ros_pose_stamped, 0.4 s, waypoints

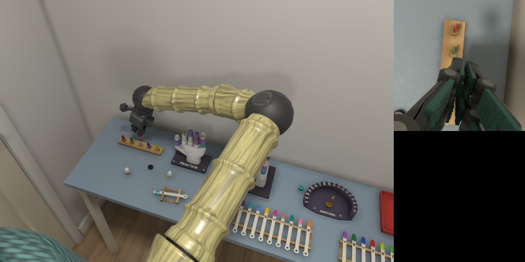R 800 -38 889, 20 27 -94, 90 -43 7, 3. Base. Camera -42 -338 1824, 67 5 -74, 8 -100 0
pose: {position: {x: 0.7995, y: -0.0375, z: 0.8895}, orientation: {x: -0.831, y: -0.529, z: -0.161, w: 0.060}}
gripper: {position: 0.0029}
base: {forward: 0.0000, left: 0.0000, turn_left: 0.000}

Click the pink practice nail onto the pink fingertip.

pose: {position: {x: 0.7850, y: -0.1089, z: 0.9595}, orientation: {x: -0.965, y: -0.225, z: -0.133, w: -0.003}}
gripper: {position: 0.0031}
